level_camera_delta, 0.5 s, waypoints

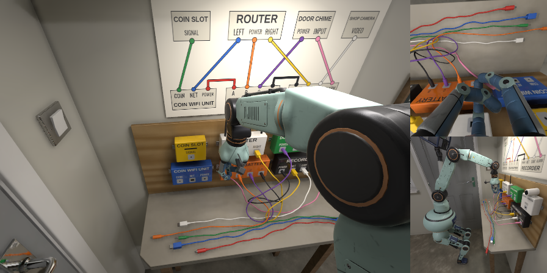R 86 475 458, -4 100 2, -90 -5 43, 12, tips 0 27 100, 6 3 145, -7 3 145. Base. Head -8 34. Camera 1428, 0 56 83, 100 0 0

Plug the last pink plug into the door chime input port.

R626436504499556499507t500500500i481498488m519498488 B500500500 E500501
